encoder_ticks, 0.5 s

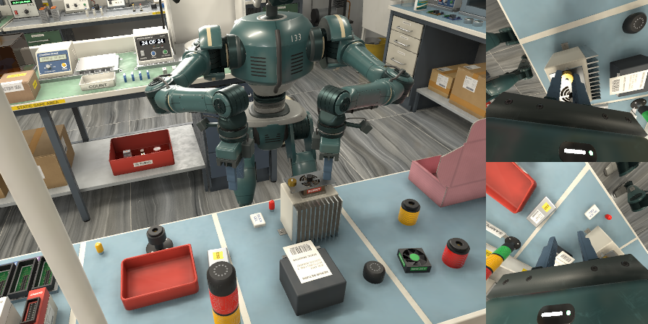R joints 85 28 -71 70 -101 105 154, 569 -186 227, 0 -1 -100, -91 42 0, 40. L joints 79 17 -72 77 -104 102 129, 522 61 183, 0 0 -100, 94 -33 0, 20. Torso joints 410. Base. Camera 1288 -219 756, -83 6 -55, 11 99 -5
3012,2363,1245,2840,903,3237,3805,40,2949,2236,1228,2929,868,3209,3510,20,410,0,0,2048

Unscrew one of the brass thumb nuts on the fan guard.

3012,2363,1245,2840,903,3237,3805,40,2934,2231,1253,2931,846,3226,3930,36,410,0,0,2048
